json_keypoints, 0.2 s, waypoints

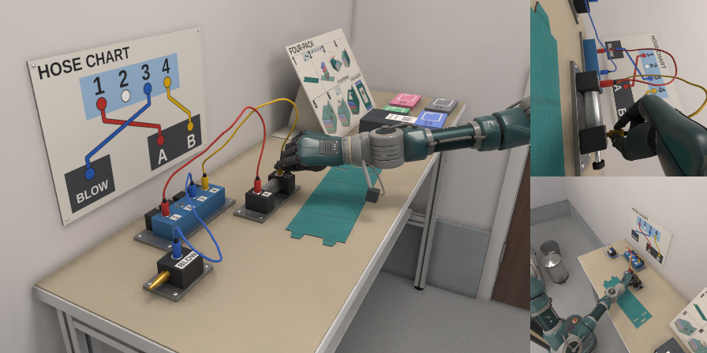R 553 -284 64, 76 -36 -55, 63 62 47, 0, tips 14 44 122, 15 64 127, 7 44 68, -10 42 60, -21 40 55. Base. Camera 329 630 488, 26 -87 -43, -96 -28 0
{"arm": {"points": [462.6, -241.4, 130.2, 546.9, -290.7, 59.8, 559.6, -278.3, 69.1], "thumb": [14.4, 43.5, 121.9], "index": [15.1, 63.7, 127.0], "middle": [6.6, 44.2, 67.9], "ring": [-9.9, 41.5, 60.3], "little": [-21.2, 40.0, 54.6]}, "base": [0.0, 0.0, 0.000]}

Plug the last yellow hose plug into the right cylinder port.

{"arm": {"points": [464.2, -243.6, 128.1, 547.7, -293.7, 57.2, 560.6, -281.3, 66.6], "thumb": [17.4, 55.5, 116.9], "index": [19.1, 37.7, 118.0], "middle": [6.6, 44.1, 66.7], "ring": [-9.7, 41.4, 59.6], "little": [-21.2, 40.8, 54.0]}, "base": [0.0, 0.1, 0.000]}
